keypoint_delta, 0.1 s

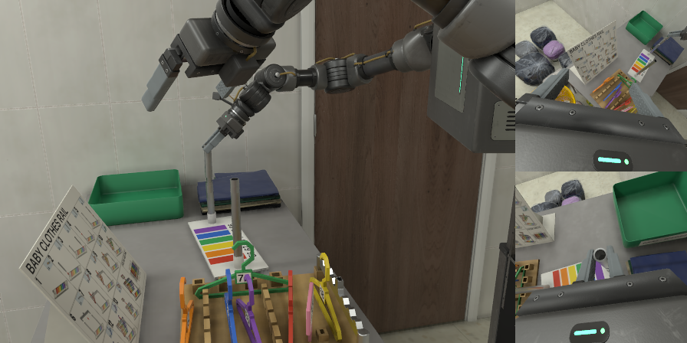R -162 367 1423, -71 68 -15, -21 0 98, 21. L -90 91 639, -54 64 54, 71 0 71, 110. Base. Camera 1472, -1 30 95, 100 3 0

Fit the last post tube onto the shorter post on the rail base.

R497523501499504519508504478 L495501502501501500501501500 B500500500
